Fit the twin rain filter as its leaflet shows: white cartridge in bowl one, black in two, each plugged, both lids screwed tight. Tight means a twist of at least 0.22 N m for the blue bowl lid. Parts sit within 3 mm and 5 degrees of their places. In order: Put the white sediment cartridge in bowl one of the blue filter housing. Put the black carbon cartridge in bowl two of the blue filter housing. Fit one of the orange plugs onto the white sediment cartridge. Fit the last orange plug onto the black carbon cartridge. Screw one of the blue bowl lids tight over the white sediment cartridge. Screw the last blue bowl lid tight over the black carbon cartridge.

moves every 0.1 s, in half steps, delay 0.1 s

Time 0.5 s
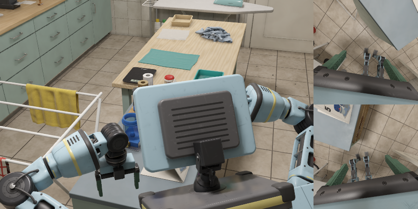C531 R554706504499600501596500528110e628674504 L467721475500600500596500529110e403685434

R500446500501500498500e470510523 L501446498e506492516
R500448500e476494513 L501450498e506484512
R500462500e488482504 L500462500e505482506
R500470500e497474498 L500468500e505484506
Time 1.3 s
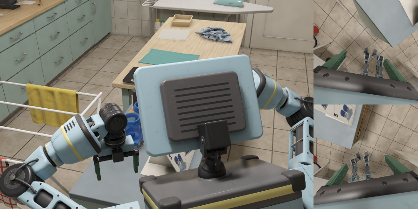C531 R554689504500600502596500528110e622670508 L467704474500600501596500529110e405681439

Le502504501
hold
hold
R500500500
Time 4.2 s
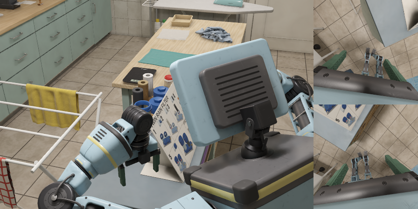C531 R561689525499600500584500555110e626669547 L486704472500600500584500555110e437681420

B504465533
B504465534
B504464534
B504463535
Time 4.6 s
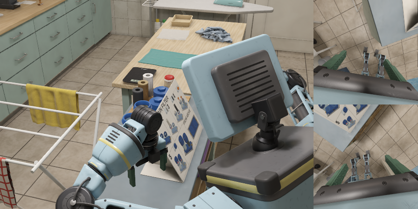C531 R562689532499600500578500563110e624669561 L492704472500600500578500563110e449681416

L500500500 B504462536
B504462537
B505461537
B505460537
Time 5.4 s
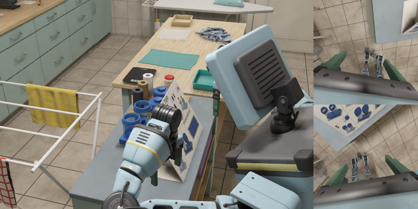C531 R562689549499600500562500578110e616669591 L507704475500600500562500578110e477681411

B505459539
B505459539
B505458539
B505459539
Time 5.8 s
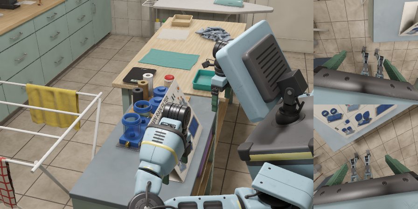C531 R560689558499600500553500585110e609669606 L515704478500600500552500585110e493681410

B505459539
B504459539
B504459539
B505459539
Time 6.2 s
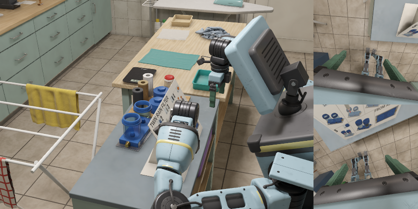C531 R557689566499600500542500591110e600669620 L522704481500600500542500591110e508681412

B505459539
B505460538
B504461537
B504461537
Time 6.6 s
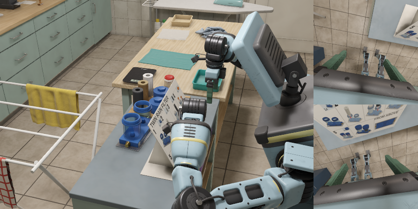C531 R554689575499600500531500595110e590669633 L528704486500600500531500595110e522681415

B504461537
B505462536
B505463535
B504463535
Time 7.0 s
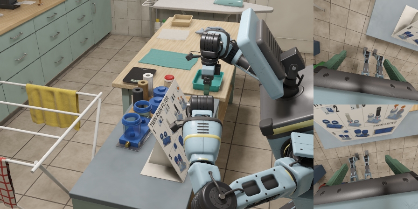C531 R550689582499600500521500598110e579669643 L534704491500600500521500598110e536681420

B504464534
B504465533
B503466532
B503467531
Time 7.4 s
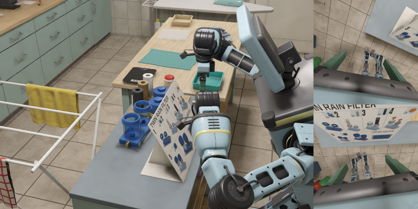C531 R545689588499600500511500599110e568669653 L539704496500600500510500599110e548681426

B504468530
B504469529
B503471529
B503472527
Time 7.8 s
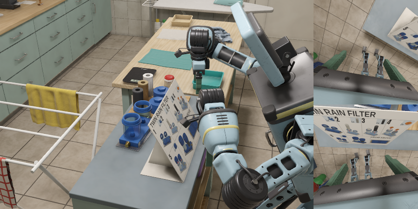C531 R540689593499600500501500600110e557669660 L542704501500600500501500600110e558681432

B503473526
B502474525
B502475524
B502476522
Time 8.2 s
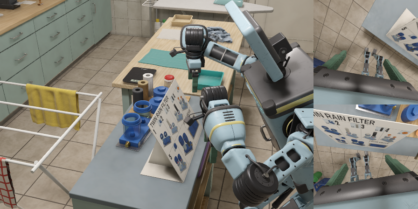C531 R536689597499600500493500600110e548669665 L545704505500600500493500600110e566681438

B502477521
B502479520
B502481518
B502483517
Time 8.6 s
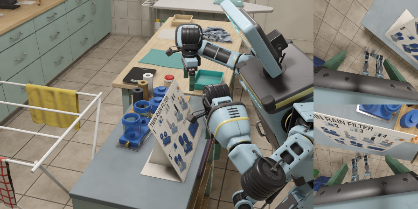C531 R532689600499600500487500599110e540669668 L548704509500600500487500599110e573681443

B502484515
B502485514
B501486512
B501488511
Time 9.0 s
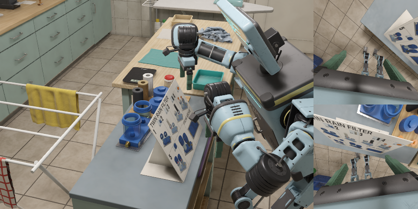C531 R529689602499600500482500598110e533669671 L549704512500600500482500598110e577681447

B501490510
B501492508
B500493507
B500495505
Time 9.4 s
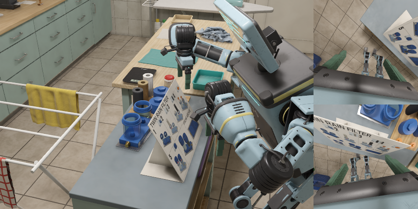C531 R527689604499600499479500598110e529669672 L549704514500600500479500598110e580681450

B500496504
hold
hold
hold
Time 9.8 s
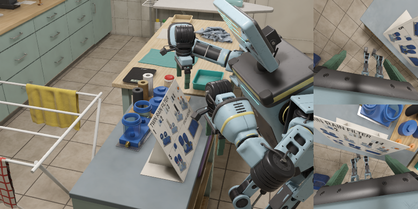C531 R527689604499600499478500598110e528669673 L550704515500600500478500598110e581681451

hold
hold
hold
R491500523500504500500e515488528
R483500549500508500495e534476560
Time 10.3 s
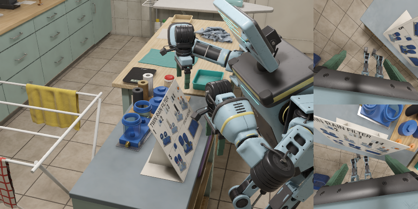C531 R527689604499600499478500598110e528669673 L550704515500600500478500598110e581681451

R475498578500516500500e550472582
R469500593500524500497e560476586
R465498600499526502500e568476584
R463500601500526500497e567486576
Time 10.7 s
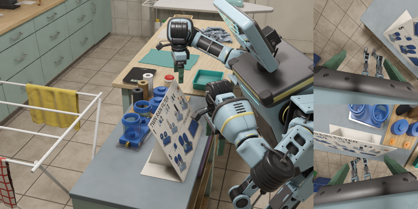C531 R521689619499600500490500599102e538664688 L550704515500600500478500598110e581681451

R465500602498526499500e556506563
R465500602500526500500e545518551
R465502600500526500500
R466504601500528500494
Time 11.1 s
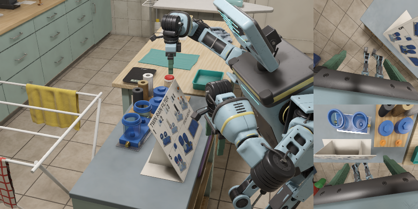C531 R514689641499600499509501600099e550665702 L550704515500600500478500598110e581681451

R466510601502528501500
R465518600502526501500
R464526597502526501500
R467534596502526501495
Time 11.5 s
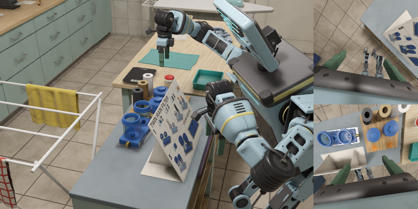C531 R506691663499600499529501596093e558671709 L550704515500600500478500598110e581681451

R469542593500526500500
R469546590500526500497e523516516
R468552588502528501500e520514514
R469556583502528501497e515516510
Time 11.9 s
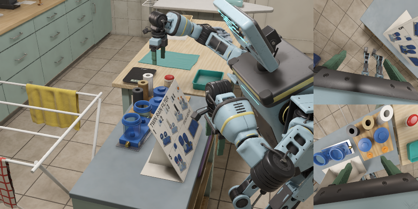C531 R500699681500600499545501589085e563676714 L550704515500600500478500598110e581681451

R471564580500526500500e511516508
R471566580502526501497
R471568577502526501500
R471572573502526501497
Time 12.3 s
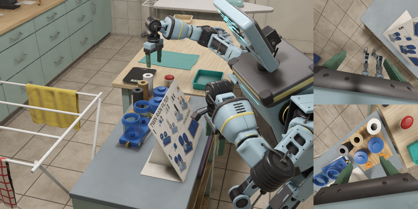C531 R494711699500600499562501579079e566679716 L550704515500600500478500598110e581681451

R472574571502528501500
R475574568502526501500
R478564556500518503500
R483552542500510503500
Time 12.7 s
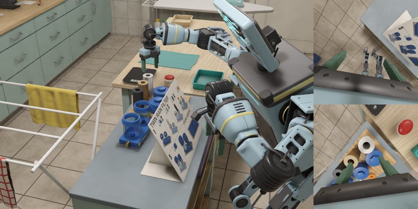C531 R488727715500600500576500565076e564682715 L550704515500600500478500598110e581681451

R488530524
R494514508
R497504500500500500500
hold
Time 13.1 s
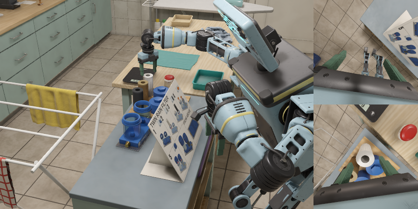C531 R485736723499600500580501559076e562683714 L550704515500600500478500598110e581681451

hold
hold
hold
R496514502
R494528505
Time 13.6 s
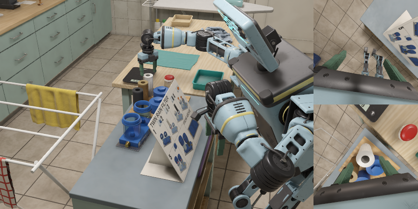C531 R485737723499600500580501559076e562683714 L550704515500600500478500598110e581681451

R495532504
R499526502
R502514501
hold
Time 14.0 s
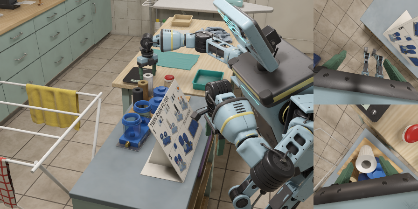C531 R484743724500600500580500559076e561685713 L550704515500600500478500598110e581681451

hold
R498500499500500500467
hold
hold
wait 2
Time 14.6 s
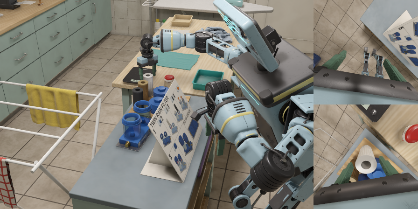C531 R484743724499600500580500559076e561685713 L550704515500600500478500598110e581681451

hold
hold
hold
hold
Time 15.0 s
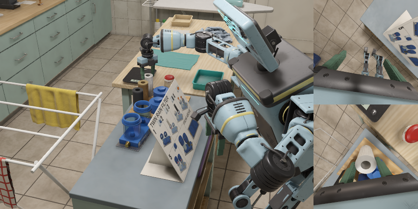C531 R484743724499600500580500559056e561685713 L550704515500600500478500598110e581681451

hold
R500474500
R501446498
R501418498
R501402496
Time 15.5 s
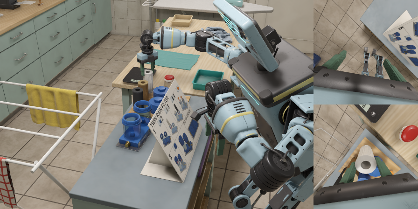C531 R484735724499600500580500559056e561684714 L550704515500600500478500598110e581681451

R500392493e488464489 Le501500498
R500396490
R497412483
R497434473
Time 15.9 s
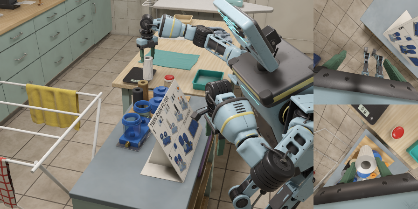C531 R484715722499600500581501559056e559677712 L550704515500600500478500598110e581681451

R494460452
R490480430
R485490409
R483494398
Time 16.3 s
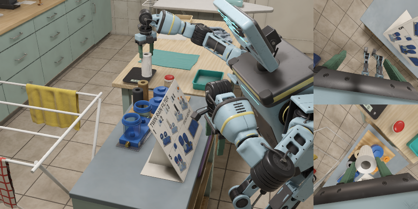C531 R483705710499600501581500559056e557674710 L550704515500600500478500598110e581681451

R484496394
R485496392e474486477
R485496392
R484496394
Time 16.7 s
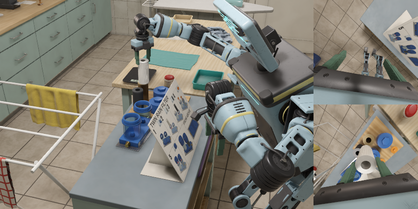C531 R479705687499600501581501559056e552672706 L550704515500600500478500598110e581681451

R482498393
R484500394501498498500
R484500394
R485498392500500500500
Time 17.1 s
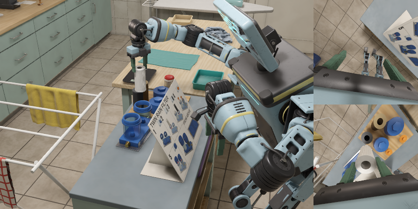C531 R476704667499600501580500559056e544670698 L550704515500600500478500598110e581681451

R485498392e460486443
R484500394e461480436
R484498394
R484498394
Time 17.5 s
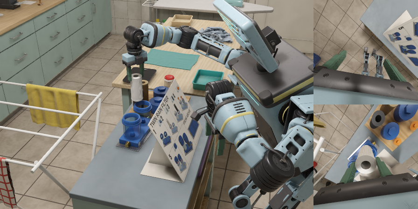C531 R473704643500600500580500559056e535667685 L550704515500600500478500598110e581681451

R485496392
R484500396
R487500410
R490500430
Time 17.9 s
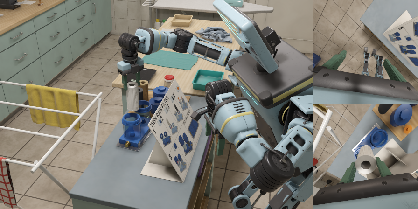C531 R469704618500600500580500559056e527665668 L550704515500600500478500598110e581682451

R494500459
R497500483
hold
hold
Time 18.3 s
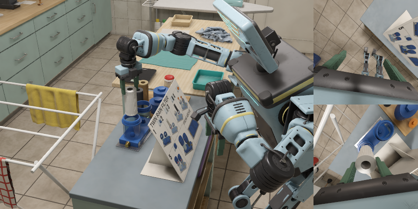C531 R468704610499600500580500559056e525665660 L550704515500600500478500598110e581682451

hold
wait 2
R499522502
R496546502
R496566502
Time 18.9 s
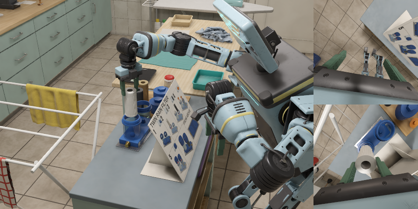C531 R468708610499600500580501559056e525666660 L550704515500600500478500598110e581682451

R497574500
R500580500
R500578500
R499566502
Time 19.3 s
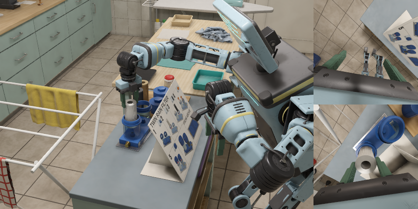C531 R467724610499600500580501560056e524673663 L550704515500600500478500598110e581682451

R500552500e497514500
R500538500e500510503
R500532500502500501500
R502528501
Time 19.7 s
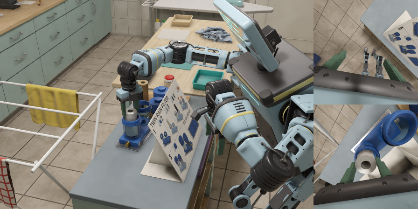C531 R467734610499600500580501560056e524678664 L550704515500600500478500598110e581681451

R500516500
R500508500
hold
hold
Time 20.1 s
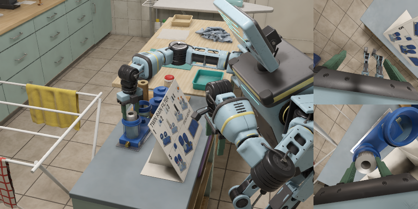C531 R468737610499600500580501560056e523680664 L550704515500600500478500598110e581681451

hold
R499504502501500498510
R499500502500500500516
hold
R499492502
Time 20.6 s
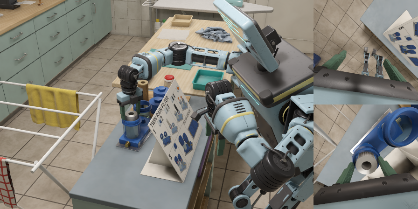C531 R468737610499600501580500560072e523680664 L550704515500600500478500598110e581681451

R502478511
R502460528
R504456561500500497500
R506462589
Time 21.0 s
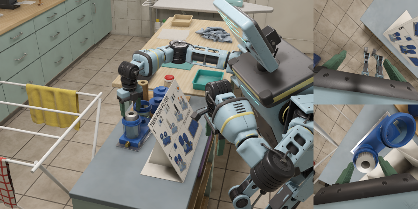C531 R468732613499600500580501560072e524678666 L550704515500600500478500598110e581681451

R509474606
R508484611500500500503
R507492612
R507500612
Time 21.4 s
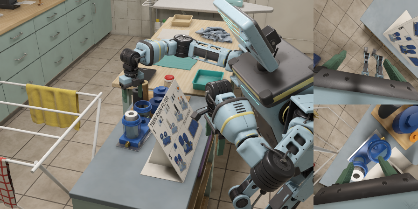C531 R469726635500600500580500560075e531676681 L550704515500600500478500598110e581681451

R507510612500500500500e541502560
R508520611
R508528608
R507538605
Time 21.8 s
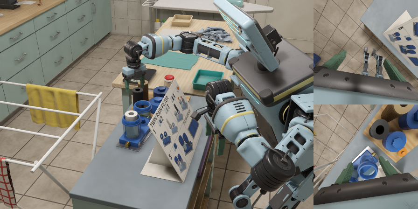C531 R471727659499600500580501560075e539677694 L550704515500600500478500598110e581681451

R504534588
R504530568
R503520538
R501508516
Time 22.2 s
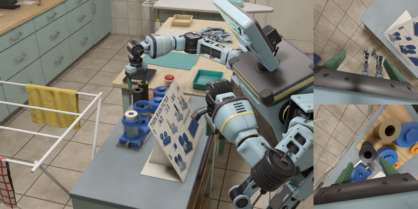C531 R472735678500600500580500560075e545681701 L550704515500600500478500598110e581681451

R499502504
hold
hold
hold
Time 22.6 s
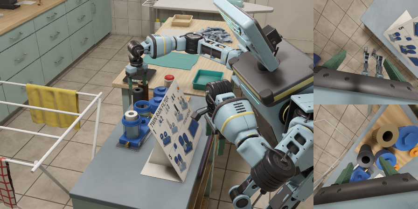C531 R472736680500600501580500560075e546682702 L550704515500600500478500598110e581681451

hold
R500516500
R499532502
R499536504
R499528502
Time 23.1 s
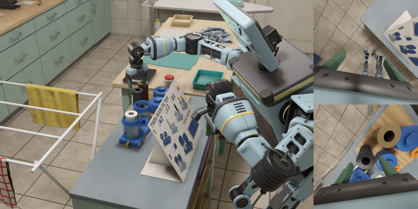C531 R472739680500600501580500560075e546683702 L550704515500600500478500598110e581681451

R500514500
hold
hold
R500500500500500500467
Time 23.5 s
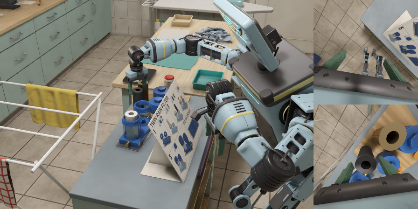C531 R472743680500600501580500560075e546684702 L550704515500600500478500598110e581681451

hold
hold
hold
hold
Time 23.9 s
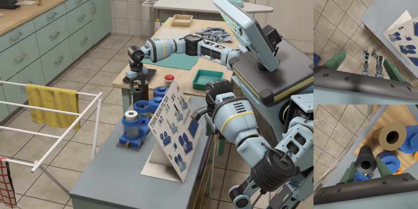C531 R472743681500600501580500560057e546684702 L550704515500600500478500598110e581681451

hold
R502478494
R502454487
R506430475497496500500
R508416464498492499500
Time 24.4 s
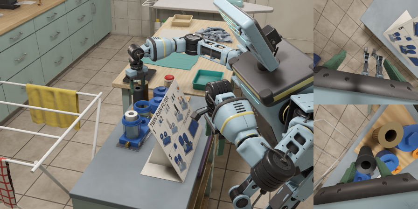C531 R472739679500600501580500560057e546683702 L550704515500600500478500598110e581681451

R507406459500488500500e491462489
R508408454500488500500
R510412451500488500500
R512416445500488500500
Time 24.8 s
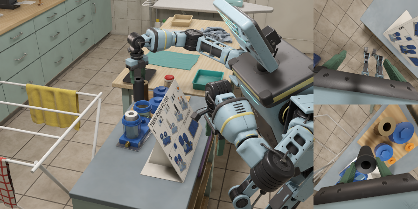C531 R474720671500600500576500565057e544676700 L550704515500600500478500598110e581682451

R514432439500490500500
R512448430500490500500
R513472421500490500500
R515490415500490500500e482488473
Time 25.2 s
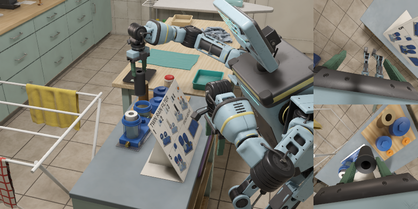C531 R476705658500600500570500571057e541670694 L550704515500600500478500598110e581681451

R514500424e484488474
R511500439498496499500
R508500464
R503498485
